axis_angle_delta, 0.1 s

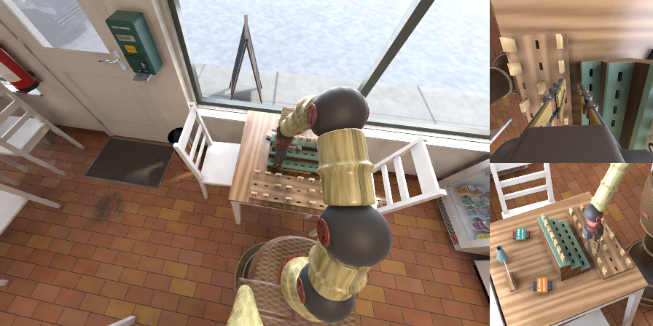R 584 116 874, -1 -1 -100, 100 0 -1, 26. Base. Camera 45 205 1756, 50 9 -86, 18 -98 0

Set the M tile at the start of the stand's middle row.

position: -2.0 3.1 -2.8; rotation: 1.00 0.01 0.02 0.4
base: 0.0 0.0 0.0
